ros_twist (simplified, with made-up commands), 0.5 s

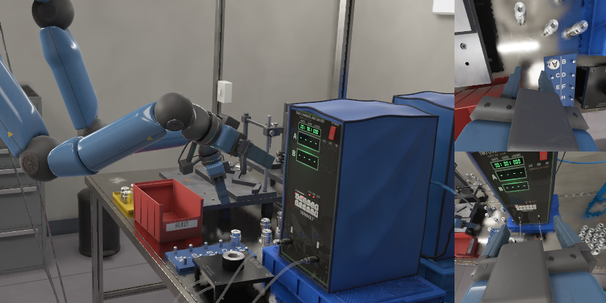R 721 -107 398, 60 64 -49, 73 -69 0, 94. L 559 356 135, 30 12 -95, 38 -92 0, 39. Base. Camera 925 -1307 707, -21 95 -24, 97 22 4

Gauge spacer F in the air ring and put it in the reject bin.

right_twist: {linear: {x: 0.000, y: 0.000, z: 0.000}, angular: {x: 0.00, y: 0.00, z: 0.00}}
right_gripper: {position: 0.094}
left_twist: {linear: {x: -0.176, y: 0.154, z: 0.075}, angular: {x: 0.00, y: -0.02, z: 0.71}}
left_gripper: {position: 0.039}
cmd_vel: {linear: {x: 0.000, y: 0.000}, angular: {z: 0.000}}
